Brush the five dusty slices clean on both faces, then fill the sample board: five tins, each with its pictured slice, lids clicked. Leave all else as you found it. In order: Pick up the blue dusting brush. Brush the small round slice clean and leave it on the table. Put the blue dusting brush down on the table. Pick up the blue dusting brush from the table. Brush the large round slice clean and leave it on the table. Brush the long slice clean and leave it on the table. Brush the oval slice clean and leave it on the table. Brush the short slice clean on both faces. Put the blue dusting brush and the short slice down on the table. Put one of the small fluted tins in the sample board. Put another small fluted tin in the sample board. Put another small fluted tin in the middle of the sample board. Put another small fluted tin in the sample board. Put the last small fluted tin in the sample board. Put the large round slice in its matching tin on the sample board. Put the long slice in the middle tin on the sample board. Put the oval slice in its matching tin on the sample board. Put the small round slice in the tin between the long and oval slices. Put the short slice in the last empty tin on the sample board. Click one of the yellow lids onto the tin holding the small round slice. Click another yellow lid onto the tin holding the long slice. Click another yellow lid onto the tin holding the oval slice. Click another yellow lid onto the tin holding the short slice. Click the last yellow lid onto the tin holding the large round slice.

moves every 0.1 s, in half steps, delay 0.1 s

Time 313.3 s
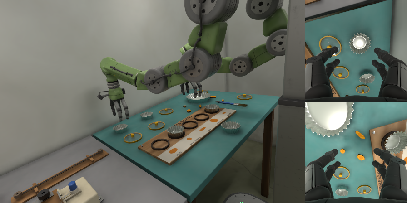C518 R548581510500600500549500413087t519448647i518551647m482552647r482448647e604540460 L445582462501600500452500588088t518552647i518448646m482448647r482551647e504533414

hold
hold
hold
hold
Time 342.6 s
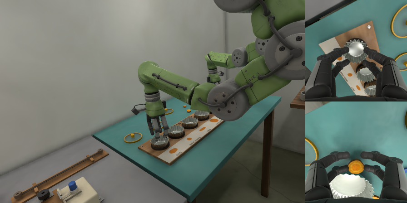C518 R599597551506600503541501409022t519479628i518517627m482525629r482474630e614532474 L494589412500600500467500595034t519526647i518475647m482475647r482525646e547543358

R463464426498498500500
R451484405498496500500
R447494397
R447500391498498500500
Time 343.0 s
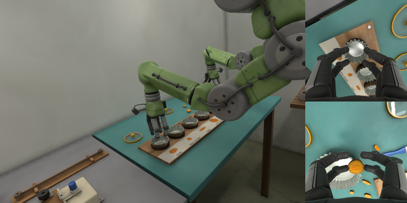C518 R592590536505600504543501410022t519479628i518517627m482525629r482474630e613536463 L494589412500600500467500595034t519526647i518475647m482475647r482525646e547543358

R445500391498496500500
R445500393
R445500393498496500500
R445500391
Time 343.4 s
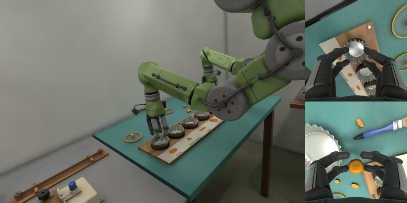C518 R580590514505600504544501410022t519479628i518517627m482525629r482474630e613541446 L494589412500600500467500595034t519526647i518475647m482475647r482525646e547543358

R447500391498498500500
R447502393498498500500
R447502393498496500500
R445500393498496500500
